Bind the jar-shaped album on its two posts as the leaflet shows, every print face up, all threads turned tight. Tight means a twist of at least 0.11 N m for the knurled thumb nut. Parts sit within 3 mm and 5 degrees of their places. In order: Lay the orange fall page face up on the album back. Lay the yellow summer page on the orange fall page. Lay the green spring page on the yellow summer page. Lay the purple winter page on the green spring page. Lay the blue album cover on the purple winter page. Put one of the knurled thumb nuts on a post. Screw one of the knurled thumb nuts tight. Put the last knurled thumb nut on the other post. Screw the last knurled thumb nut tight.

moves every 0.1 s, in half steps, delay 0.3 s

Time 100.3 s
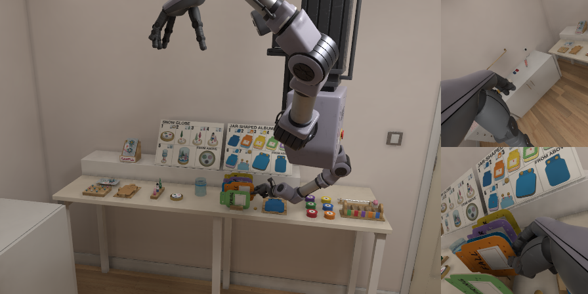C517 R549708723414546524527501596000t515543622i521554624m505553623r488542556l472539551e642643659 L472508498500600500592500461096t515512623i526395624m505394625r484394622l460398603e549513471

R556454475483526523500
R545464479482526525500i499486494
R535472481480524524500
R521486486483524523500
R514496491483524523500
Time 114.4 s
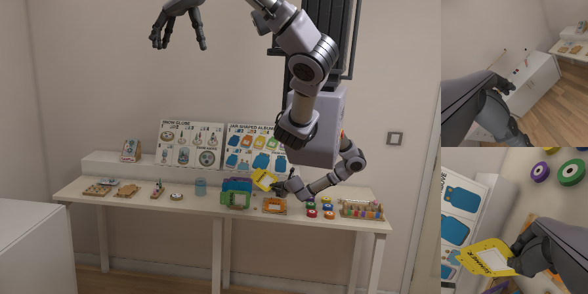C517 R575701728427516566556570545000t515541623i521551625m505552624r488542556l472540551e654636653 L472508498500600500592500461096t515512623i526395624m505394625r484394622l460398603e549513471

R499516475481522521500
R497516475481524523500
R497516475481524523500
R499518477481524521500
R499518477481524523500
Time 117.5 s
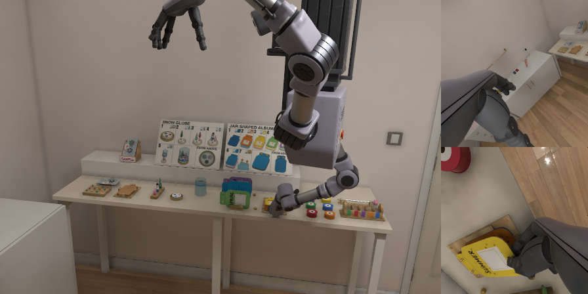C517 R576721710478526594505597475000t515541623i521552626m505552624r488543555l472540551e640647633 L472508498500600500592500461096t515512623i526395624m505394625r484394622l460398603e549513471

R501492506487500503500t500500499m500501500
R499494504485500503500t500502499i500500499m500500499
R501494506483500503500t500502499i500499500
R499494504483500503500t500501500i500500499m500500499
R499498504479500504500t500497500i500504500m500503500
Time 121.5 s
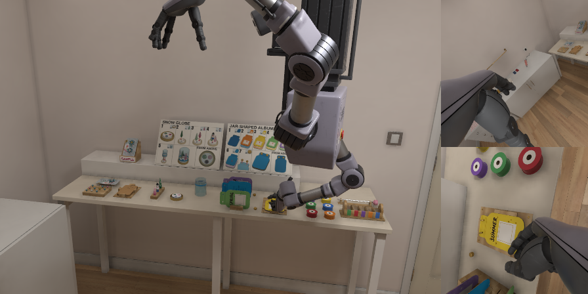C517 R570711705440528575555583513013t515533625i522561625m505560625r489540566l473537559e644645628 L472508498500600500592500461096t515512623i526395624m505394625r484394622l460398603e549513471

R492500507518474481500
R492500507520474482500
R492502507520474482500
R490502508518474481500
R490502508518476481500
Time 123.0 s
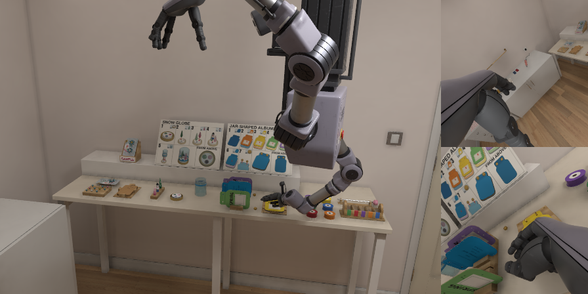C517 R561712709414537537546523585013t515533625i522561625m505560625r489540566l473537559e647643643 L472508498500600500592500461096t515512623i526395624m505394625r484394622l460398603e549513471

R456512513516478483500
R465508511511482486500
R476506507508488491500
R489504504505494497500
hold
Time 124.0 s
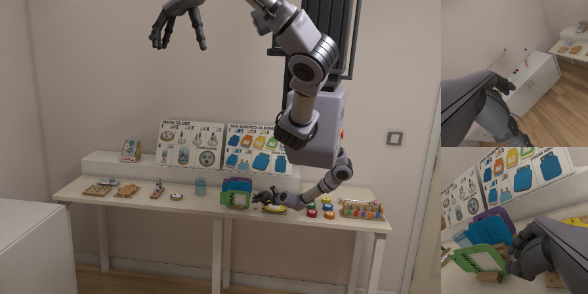C517 R549715713415547522524498597013t515533625i522561625m505560625r489540566l473537559e640646652 L472508498500600500592500461096t515512623i526395624m505394625r484394622l460398603e549513471

R470510506
R485506503
hold
hold
Rt500503500i500498500m500499500
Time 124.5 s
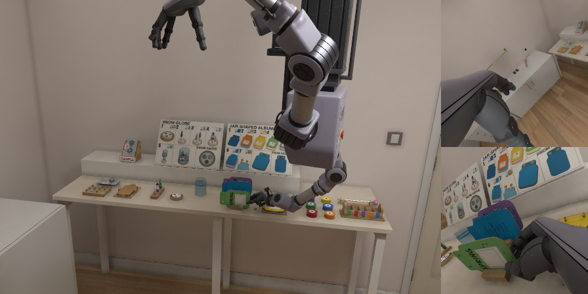C517 R542718714415547523524497597013t515533625i522561625m505560625r489540566l473537559e634649652 L472508498500600500592500461096t515512623i526395624m505394625r484394622l460398603e549513471

Rt500503499
R500500502t501511496i500494498m500495498r500500499l500500499
Rt500501500i500498500m500498500r500500501l500500501
Rt500505499i500497499m500498499r500500499l500501500
Rt501512496i500494498m500496498r500500498l500501498
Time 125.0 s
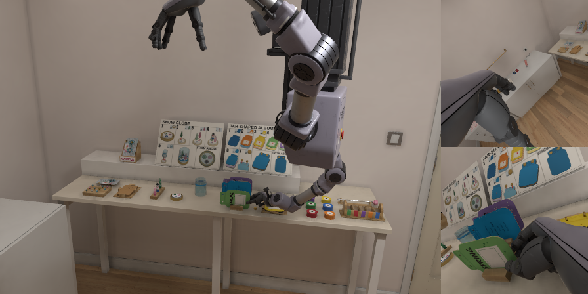C517 R542718714415547523524497597008t515536624i521559625m505560625r489540566l473537559e633650652 L472508498500600500592500461096t515512623i526395624m505394625r484394622l460398603e549513471

Rt503526488i499487494m500489494r500500497l500500497
R502500502t504528485i499485493m500487493r500500497l500500498
Rt504526486i499484493r500500497l500500498
Rm500488494r500500497l500500498
Rr500500497l500500498
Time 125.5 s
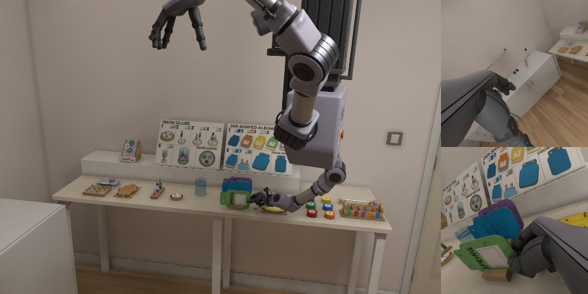C517 R542718714415547523524497597000t515544622i521555624m505555623r489540563l473538557e633650652 L472508498500600500592500461096t515512623i526395624m505394625r484394622l460398603e549513471

Rr500501497l500500498
Rr500501497l500501498
hold
R502496500r500501498l500501498
R515482497
R534466493497502503500
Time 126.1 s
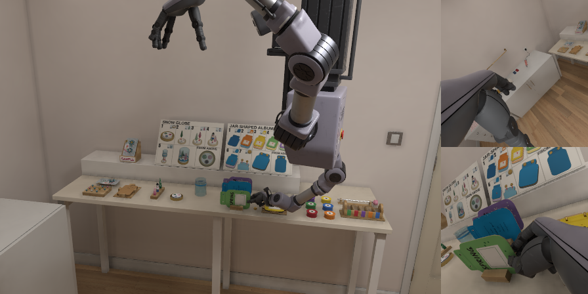C517 R542718714415547523524497597000t515544622i521555624m505555623r488541558l473538554e633650652 L472508498500600500592500461096t515512623i526395624m505394625r484394622l460398603e549513471

R563470485492510510500r500501499l500501499
R581480476486518517500
R592490471483522521500
R594492471483524523500
R592494471482524525500
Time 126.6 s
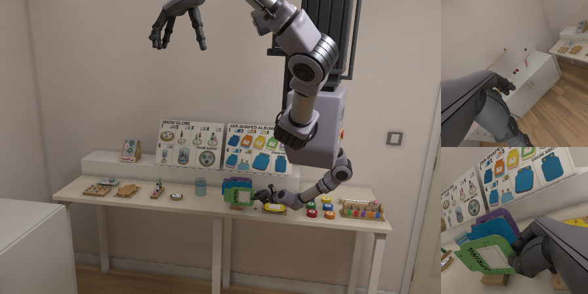C517 R549713713414545524527500596000t515544622i521555624m505555623r488542556l472539552e641646651 L472508498500600500592500461096t515512623i526395624m505394625r484394622l460398603e549513471

R590494470482526525500
R574494477483524523500
R555496483481524523500
R533500491481524523500
R513502497481524523500
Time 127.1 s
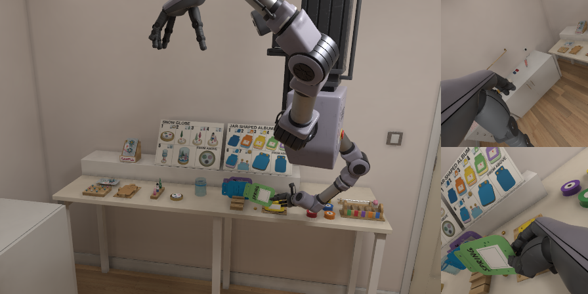C517 R574710705413532537545523586000t515544622i521555624m505555623r488543555l472540551e656636644 L472508498500600500592500461096t515512623i526395624m505394625r484394622l460398603e549513471

R498500502483524523500
R493500503483524523500
R493502503481524521500
R493500505481524521500
R491500502481524523500
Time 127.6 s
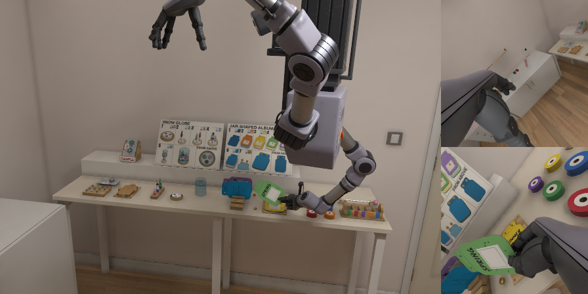C517 R582709704417522551555548568000t515544622i521555624m505555623r488543555l472540551e658634639 L472508498500600500592500461096t515512623i526395624m505394625r484394622l460398603e549513471

R491502502483524523500
R491502502483524521500
R493502505481524521500
R493504505481524523500
R491504504481526523500
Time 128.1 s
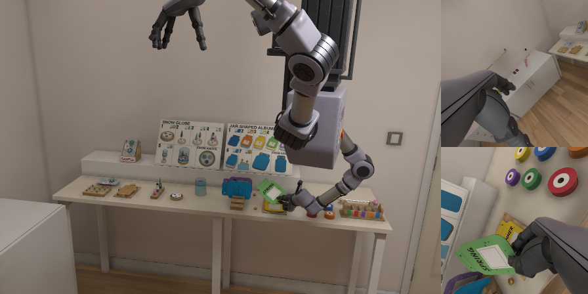C517 R580709705426516566556570545000t515544622i521555624m505555623r488543555l472540551e655637634 L472508498500600500592500461096t515512623i526395624m505394625r484394622l460398603e549513471

R491504504481524523500
R493506503483524521500
R493508503483524521500
R491508504481524523500
R492508507481524523500
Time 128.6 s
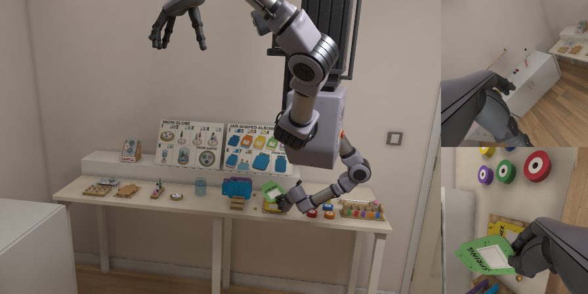C517 R579710707440515578547586519000t515544622i521555624m505555623r488543555l472540551e652640632 L472508498500600500592500461096t515512623i526395624m505394625r484394622l460398603e549513471

R493510505481524523500
R491510504481524521500t504525487i499483492
R491510504481524523500
R491510506483524521500
R493510505484522519500
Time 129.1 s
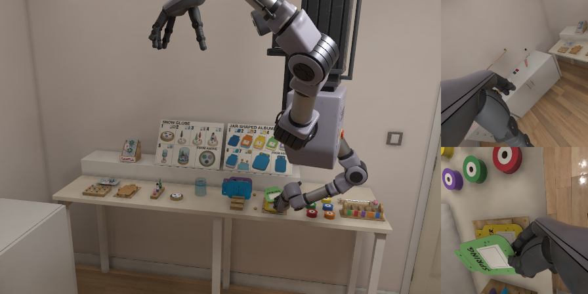C517 R577713708455518587529595495000t515544622i521555624m505555623r488543555l472540551e648642631 L472508498500600500592500461096t515512623i526395624m505394625r484394622l460398603e549513471

R495506505486516516500
R498504502492510510500
R498502500495506505500
hold
hold
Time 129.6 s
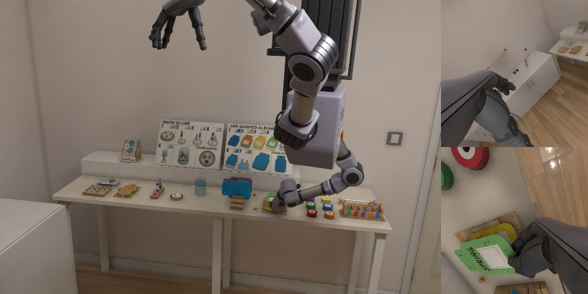C517 R576715710469525592508597476000t515544622i521555624m505554623r488543555l472540551e646644634 L472508498500600500592500461096t515512623i526395624m505394625r484394622l460398603e549513471

R502506502
R500512502502498500500
R500512502
R500510500
R500508500
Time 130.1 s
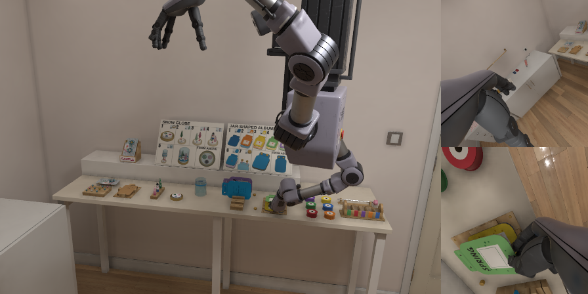C517 R576716710471527592506596474000t515544622i521555624m505554623r488543555l472540551e645644634 L472508498500600500592500461096t515512623i526395624m505394625r484394622l460398603e549513471

R500510500
R500512500
R500510500
R500506500
hold
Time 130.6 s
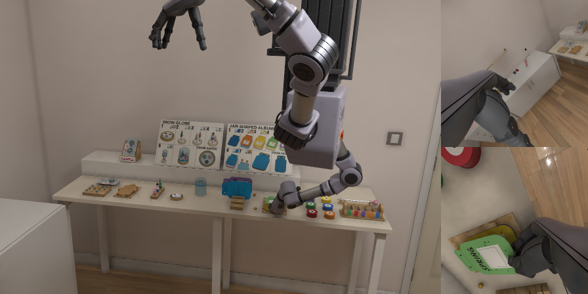C517 R576719710470526592506597474000t515544622i521555624m505554623r488543555l472540551e644645634 L472508498500600500592500461096t515512623i526395624m505394625r484394622l460398603e549513471

hold
R500498502494500501500t503519491i499487494m500491495
R501494504487500501500t501507498i500495499m500497499
R501492504485500501500t500499500i500501500m500501500
R501494504485500503500m500500499
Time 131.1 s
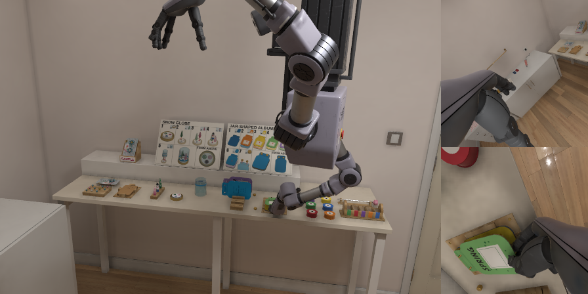C517 R576720710470526592505597474000t515544622i521555624m505554623r488543555l472540551e644646634 L472508498500600500592500461096t515512623i526395624m505394625r484394622l460398603e549513471

R501494506485500503500m500500499
R501496506483500503500
R499500504479500504500t500499500i500502500m500502500
R499504504474500505500t500498499i500503500m500502500
R501506504472500504500m500502500
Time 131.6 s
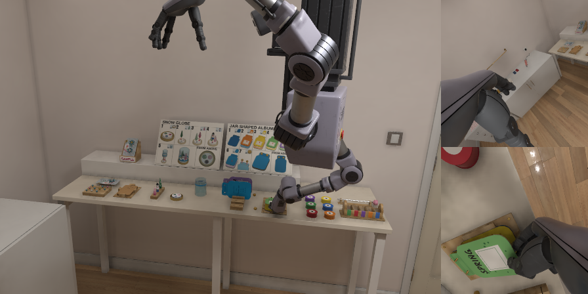C517 R576719711470537588504593462000t515541623i521556625m505556623r488543555l472540551e647644639 L472508498500600500592500461096t515512623i526395624m505394625r484394622l460398603e549513471

R502506502474500505500t500499500i500501500
R499506496476500505500i500499500
R498506489483500503500m500499500
R494502478492500500500
R494500470500500500500
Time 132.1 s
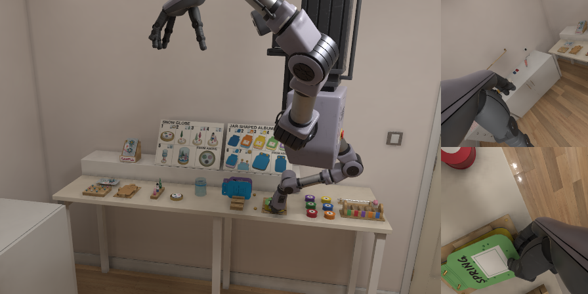C517 R576721711468554578500582443004t515540622i522559625m505559623r488543555l472540551e650640651 L472508498500600500592500461096t515512623i526395624m505394625r484394622l460398603e549513471

R494488470513500499500
R495476476521500496500m500499500
R496476483521500496500t500498500i500501500r500499503l500499502
R499482487517500496500t500496501m500501501r500499505l501498505
R499490494511500498500t500495502i500502501m500502502r500499505l501498506
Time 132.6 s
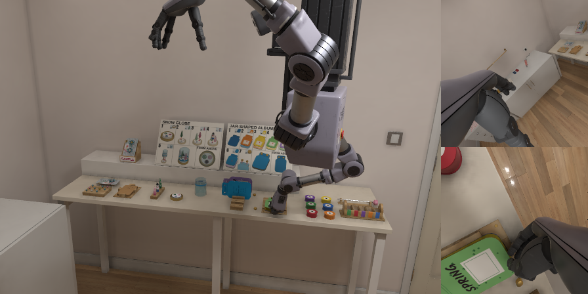C517 R575721705467556576500580440004t515539622i521558625m505558623r488543555l472540551e650640647 L472508498500600500592500461096t515512623i526395624m505394625r484394622l460398603e549513471

Rm500503502r500499506l500499505
Rt500497501m500502501r500499505l500500503
Rr500499504l500500502
hold
R501496504505496495500r500499501
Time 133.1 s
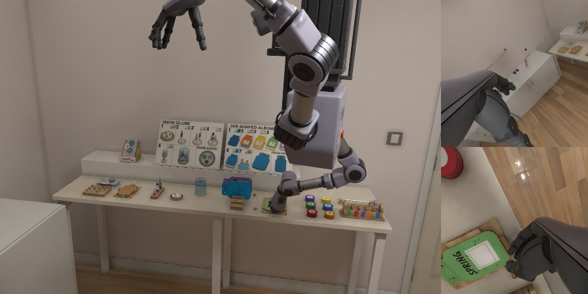C517 R574716703468547582502587451010t515535624i522560625m505559625r488541561l473538557e649642638 L472508498500600500592500461096t515512623i526395624m505394625r484394622l460398603e549513471

R500494508510488492500
R499492512515482487500r500500501
R499490516518478483500
R498488518520476482500
R500486518520476482500
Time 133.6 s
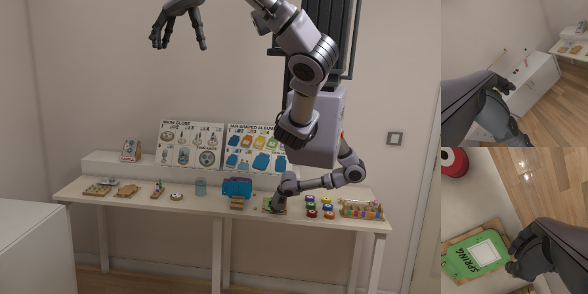C517 R574716704467545583506588454012t515533624i522560625m505560625r489540566l473538559e649642637 L472508498500600500592500461096t515512623i526395624m505394625r484394622l460398603e549513471

R500486518520476482500
R498488518520476482500
R498488518520476482500
R498486518522476482500
R500486520522476482500
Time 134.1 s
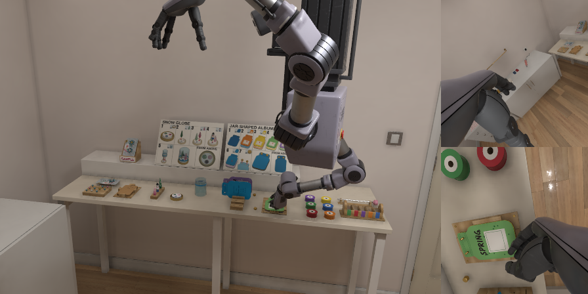C517 R573712708455537581529592474012t515533624i522560625m505560625r489540566l473538559e648643637 L472508498500600500592500461096t515512623i526395624m505394625r484394622l460398603e549513471

R500490520520476482500
R498490520520476482500
R498490518520474482500
R496492520520474482500
R498492520520476482500
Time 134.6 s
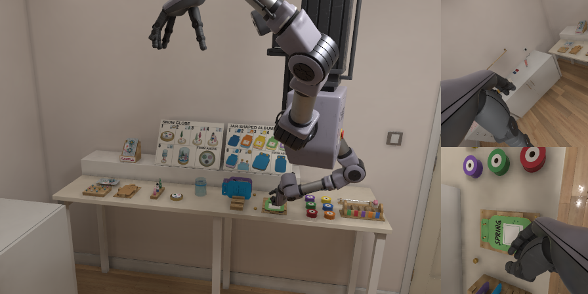C517 R573708714443530576547588500012t515533624i522560625m505560625r489540566l473538559e649642639 L472508498500600500592500461096t515512623i526395624m505394625r484394622l460398603e549513471

R496494520520476482500
R496496520520476482500
R493494521522476482500
R493496521520476482500
R495496522520476482500
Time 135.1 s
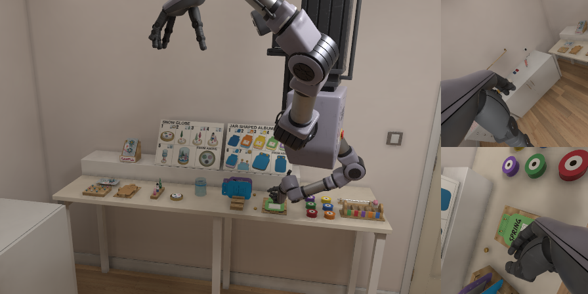C517 R571706718431528567559576529012t515533624i522560625m505560625r489540566l473538559e650641643 L472508498500600500592500461096t515512623i526395624m505394625r484394622l460398603e549513471

R493496521520476482500
R493498521520476482500
R492498521520474482500
R493496523520474482500
R493496521520476482500
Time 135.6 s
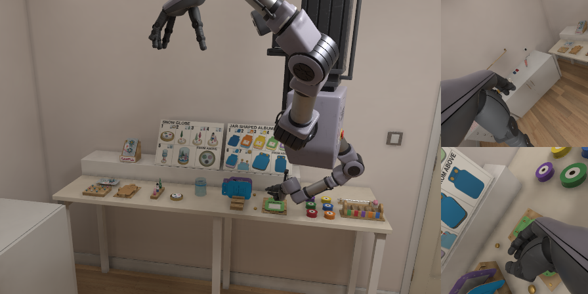C517 R569705724422529556560557556012t515533624i522560625m505560625r489540566l473538559e651640649 L472508498500600500592500461096t515512623i526395624m505394625r484394622l460398603e549513471

R493496521520476482500
R492496521520476484500
R491496523520476482500
R487498522520476482500
R479500524518476481500
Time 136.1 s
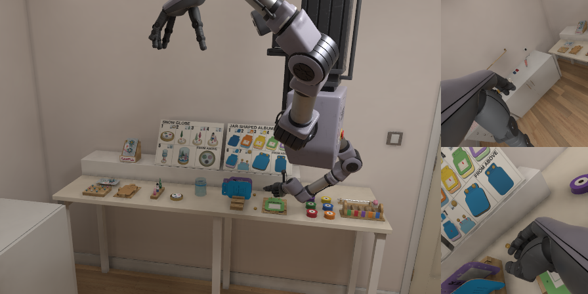C517 R567705729416533542553534578012t515533624i522560625m505560625r489540566l473538559e651637658 L472508498500600500592500461096t515512623i526395624m505394625r484394622l460398603e549513471

R470504526518476481500
R462506527520476482500
R460508524518478483500
R465506519513482488500
R477504513508488491500
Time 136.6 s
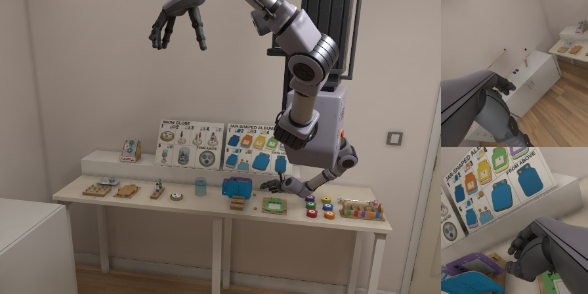C517 R562705735414541530537510592012t515533624i522560625m505560625r489540566l473538559e648636667 L472508498500600500592500461096t515512623i526395624m505394625r484394622l460398603e549513471

hold
R498500502
R500500500500500500500
hold
hold
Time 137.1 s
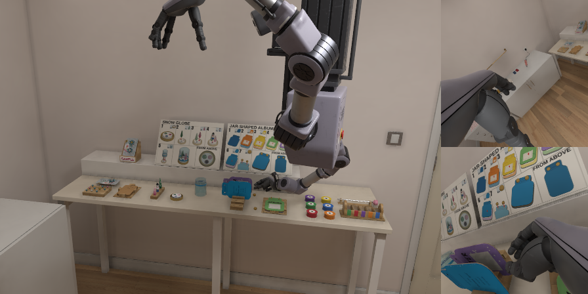C517 R554706739415547523524497597012t515533624i522560625m505560625r489540566l473538559e642638672 L472508498500600500592500461096t515512623i526395624m505394625r484394622l460398603e549513471

R483506503
R468512505
R462512504
R472510504t500501500i500498500m500498500
R483506504t501503499i500498499m500498499
